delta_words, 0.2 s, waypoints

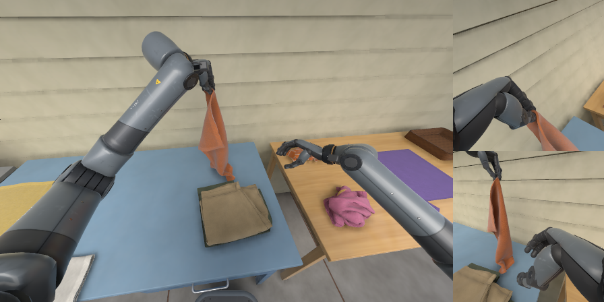R 225 423 409, -61 79 6, -24 -26 94, 44, tips 17 17 124, 26 77 125, 6 77 124, -15 77 121. L -58 209 562, 27 91 33, -21 39 -90, 0, tips 15 -36 124, 24 -50 125, 6 -50 125, -13 -48 121. Base. Head 0 43. Camera 1508, 0 68 73, 100 0 0

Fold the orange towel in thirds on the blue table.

R right 0 close 1t500500500i500500500m500500500r500500500 L right 0t505468486i498519492m500510495r500500500 B500500500
